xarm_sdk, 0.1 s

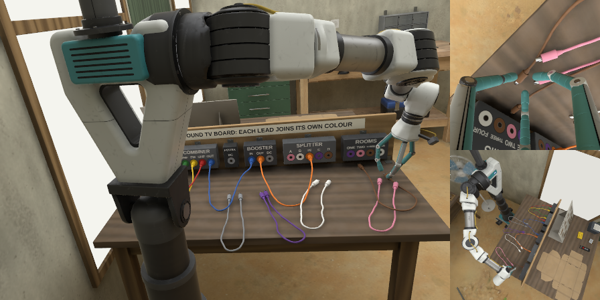R 616 -549 32, 14 22 -96, -48 87 13, 32, tips 0 -22 200, 19 11 199, -20 11 200. Base. Camera -497 -338 616, 87 29 -40, 27 -96 -11
arm.set_servo_cartesian([616.1, -548.9, 31.8, 172.3, 13.2, -152.9])
arm.set_gripper_position(157)
arm.move_thumb(0.0, -22.4, 199.5)
arm.move_index(19.3, 11.3, 199.5)
arm.move_middle(-19.6, 11.4, 199.7)
base.move(0.0, 0.0, 0.0)

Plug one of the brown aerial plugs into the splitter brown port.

arm.set_servo_cartesian([610.7, -548.7, 41.9, 172.1, 13.4, -154.0])
arm.set_gripper_position(127)
arm.move_thumb(0.0, -18.4, 199.5)
arm.move_index(16.3, 9.3, 199.5)
arm.move_middle(-15.6, 8.9, 199.7)
base.move(-0.1, 0.0, 0.0)
